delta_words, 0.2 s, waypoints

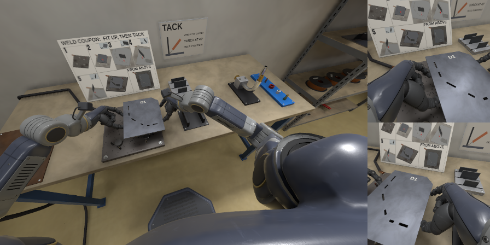R -95 439 363, -54 83 -14, -24 1 97, 38, tips 11 15 123, 16 102 125, 6 34 76, -9 33 67, -20 34 60. L -275 439 320, 53 83 18, 33 0 -94, 28, tips 18 -15 124, 22 -83 126, 5 -34 76, -9 -33 67, -20 -34 61. Base. Camera 510, 0 81 58, 100 0 0

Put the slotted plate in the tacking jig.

R left 50 up 3 near 14 ccw 1 tipleft 1 close 1t513501500i506501500m500500500r500500500l501500500 L left 34 up 3 near 9 tipaway 1 cw 1 tipright 1 close 1t511500500i503502500m500500501r501500500l500500500 B500500500
